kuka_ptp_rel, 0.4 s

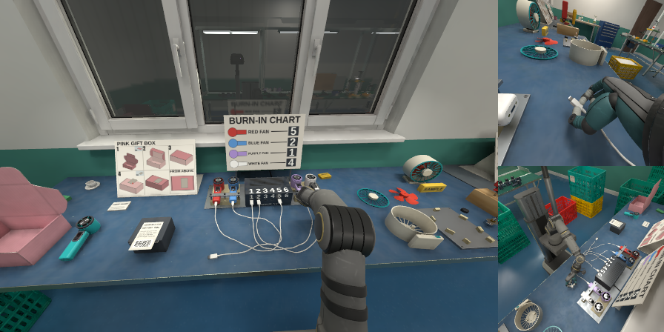R joints 12 34 1 93 119 -56 -25, 538 -234 34, 45 -27 -85, -48 -88 3, 2, tips 17 28 90, 16 47 91, 6 38 52. Torso joints 363. Base. Camera 29 155 617, 85 -4 -53, -4 -100 0

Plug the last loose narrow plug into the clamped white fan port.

PTP_REL {A1 -0.70, A2 5.13, A3 -0.95, A4 -4.27, A5 3.25, A6 -5.14, A7 8.95}
GRIP(0.0)
